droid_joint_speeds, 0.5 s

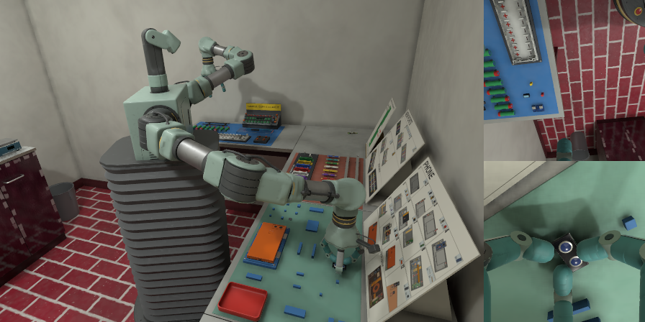R joints 83 52 -104 69 -111 84 -14, 550 -439 809, 0 0 -100, -99 -12 0, 20, tips 0 -19 132, 18 10 133, -14 6 132. L joints 109 24 63 108 22 128 86, 164 588 1122, 0 0 -100, 0 -100 0, 142, tips 0 82 147, 71 -41 147, -71 -41 147. Torso joints 349. Base. Camera 281 -1075 1450, 2 91 -42, 100 -4 -6

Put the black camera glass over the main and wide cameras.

[0.03, 0.01, 0.00, 0.02, -0.01, 0.03, 0.00, 0.88, 0.000, 0.000, 0.000, 0.000, 0.000, 0.000, 0.000, 0.000, 0.000, 0.00, 0.00, 0.00, 0.00, 0.00, 0.00, 0.00, 0.00, 0.000, 0.000, 0.000, 0.000, 0.000, 0.000, 0.000, 0.000, 0.000, 0.000, 0.000, 0.000, 0.000]
